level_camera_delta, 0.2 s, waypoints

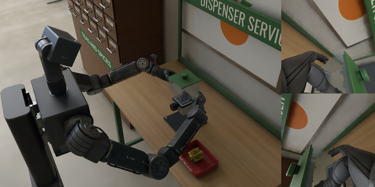R 187 944 1157, -45 0 90, 81 44 40, 81, tips 14 -10 102, 20 89 104, 6 90 105, -8 34 55, -18 33 49. L 123 942 1272, 50 3 -86, -77 -44 -46, 81, tips 14 9 103, 20 -89 104, 6 -87 106, -9 -34 55, -18 -32 50. Base. Camera 1945, -4 62 78, 100 7 0

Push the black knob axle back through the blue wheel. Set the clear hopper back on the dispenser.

R495500505501499501491t500504501i500500500m498490503r500500500l501500499 L502501493499501500489t499498500i500500500m499505501r500500499l501500500 B500500500
